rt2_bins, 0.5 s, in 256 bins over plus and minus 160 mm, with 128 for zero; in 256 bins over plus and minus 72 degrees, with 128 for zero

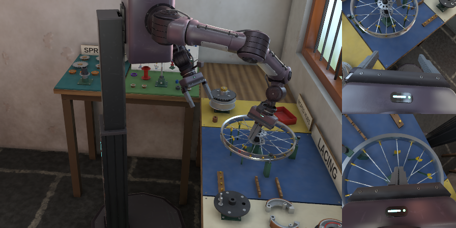R 439 -273 111, -37 -4 -93, -64 74 22, 1. L 283 -48 176, 34 -56 -76, -86 -52 0, 110. Base. Camera -196 -1453 952, 21 84 -50, 98 -22 4

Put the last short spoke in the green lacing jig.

0 127 127 126 128 128 128 254 128 128 128 128 128 128 0 128 128 128
